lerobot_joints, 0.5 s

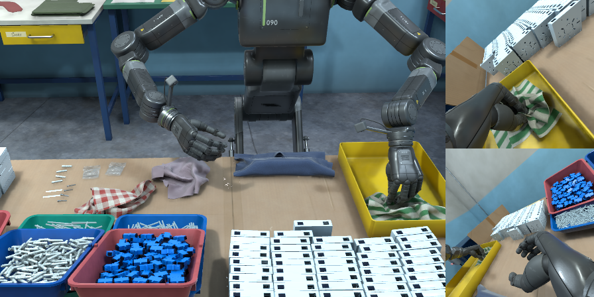R joints 22 60 -37 95 134 -28 -3, 483 -214 151, 0 94 -34, 100 0 0, 40, tips 15 19 124, 21 74 125, 4 74 125, -13 75 122, -28 77 110. L joints 58 38 -69 78 38 -54 47, 601 230 36, 0 0 -100, -100 0 0, 0, tips 14 -39 125, 23 -50 125, 4 -50 126, -13 -47 122, -28 -49 109. Torso joints 297. Base. Camera 1562 -225 808, -85 1 -53, 2 100 -1
{"right_j1.pos": 22.3, "right_j2.pos": 59.6, "right_j3.pos": -37.1, "right_j4.pos": 95.2, "right_j5.pos": 134.5, "right_j6.pos": -28.2, "right_j7.pos": -3.1, "right_grip.pos": 42, "right_thumb_x.pos": 14.9, "right_thumb_y.pos": 19.1, "right_thumb_z.pos": 124.2, "right_index_x.pos": 20.9, "right_index_y.pos": 74.4, "right_index_z.pos": 125.3, "right_middle_x.pos": 4.3, "right_middle_y.pos": 74.3, "right_middle_z.pos": 125.3, "right_ring_x.pos": -12.6, "right_ring_y.pos": 74.7, "right_ring_z.pos": 121.8, "right_little_x.pos": -27.7, "right_little_y.pos": 76.9, "right_little_z.pos": 109.5, "left_j1.pos": 57.6, "left_j2.pos": 38.2, "left_j3.pos": -69.5, "left_j4.pos": 78.3, "left_j5.pos": 38.3, "left_j6.pos": -54.4, "left_j7.pos": 46.8, "left_grip.pos": 0, "left_thumb_x.pos": 13.7, "left_thumb_y.pos": -39.1, "left_thumb_z.pos": 125.3, "left_index_x.pos": 23.3, "left_index_y.pos": -49.5, "left_index_z.pos": 125.5, "left_middle_x.pos": 4.3, "left_middle_y.pos": -50.0, "left_middle_z.pos": 125.6, "left_ring_x.pos": -12.6, "left_ring_y.pos": -46.8, "left_ring_z.pos": 122.0, "left_little_x.pos": -28.0, "left_little_y.pos": -48.7, "left_little_z.pos": 108.7, "t1.pos": 296.6, "forward.pos": 0.0, "left.pos": 0.0, "turn_left.pos": 0.0}

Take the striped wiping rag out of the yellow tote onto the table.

{"right_j1.pos": 22.3, "right_j2.pos": 59.7, "right_j3.pos": -37.1, "right_j4.pos": 95.2, "right_j5.pos": 134.5, "right_j6.pos": -28.2, "right_j7.pos": -3.1, "right_grip.pos": 42, "right_thumb_x.pos": 15.0, "right_thumb_y.pos": 19.6, "right_thumb_z.pos": 124.3, "right_index_x.pos": 20.9, "right_index_y.pos": 74.2, "right_index_z.pos": 125.3, "right_middle_x.pos": 4.3, "right_middle_y.pos": 74.2, "right_middle_z.pos": 125.3, "right_ring_x.pos": -12.6, "right_ring_y.pos": 74.6, "right_ring_z.pos": 121.8, "right_little_x.pos": -27.6, "right_little_y.pos": 77.4, "right_little_z.pos": 109.5, "left_j1.pos": 60.0, "left_j2.pos": 41.8, "left_j3.pos": -67.8, "left_j4.pos": 85.6, "left_j5.pos": 38.8, "left_j6.pos": -58.7, "left_j7.pos": 48.0, "left_grip.pos": 1, "left_thumb_x.pos": 16.8, "left_thumb_y.pos": -60.8, "left_thumb_z.pos": 116.9, "left_index_x.pos": 20.0, "left_index_y.pos": -37.5, "left_index_z.pos": 120.7, "left_middle_x.pos": 4.6, "left_middle_y.pos": -44.7, "left_middle_z.pos": 123.1, "left_ring_x.pos": -12.6, "left_ring_y.pos": -46.7, "left_ring_z.pos": 122.0, "left_little_x.pos": -27.9, "left_little_y.pos": -48.7, "left_little_z.pos": 108.8, "t1.pos": 296.4, "forward.pos": 0.0, "left.pos": 0.0, "turn_left.pos": 0.0}
